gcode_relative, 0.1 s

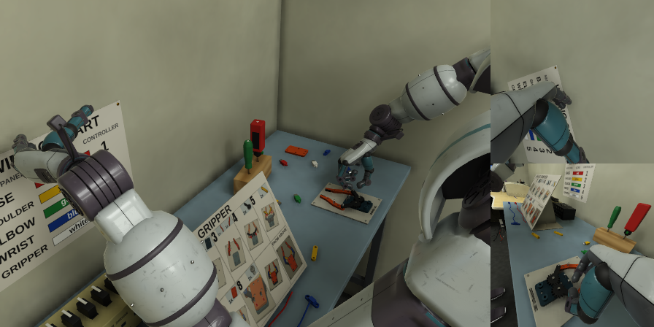R 401 -520 40, -22 27 -94, 77 64 1, 3, tips 24 41 134, 27 75 135, 9 54 92. L 781 247 496, 64 -77 9, -72 -55 43, 119, tips 21 14 152, 30 -130 154, 6 -130 154. Base. Camera 83 677 868, 45 -72 -52, -85 -53 0

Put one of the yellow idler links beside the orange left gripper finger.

T1 G91 G1 X0.0 Y0.0 Z0.0 A0.0 B0.0 C0.0 S3.3
